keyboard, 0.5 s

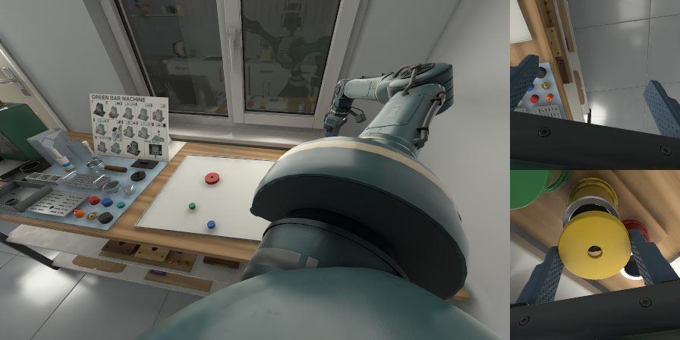R 319 373 633, 0 100 0, -69 0 -73, 68. L -405 164 114, 0 100 0, -50 0 -87, 110. Base. Head -60 40. Camera 516, 0 64 77, 100 0 0

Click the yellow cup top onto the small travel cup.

R> d9 f6 s7 x11
